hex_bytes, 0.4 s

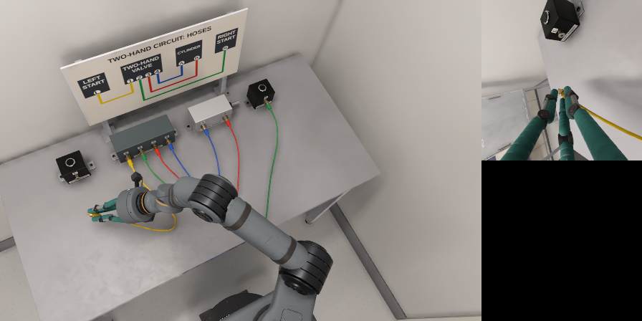R -311 1213 322, -80 61 0, 44 58 69, 17. Camera 1326, 10 91 39, 99 -11 0

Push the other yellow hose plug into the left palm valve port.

95D8908E26789D8AAEFFF
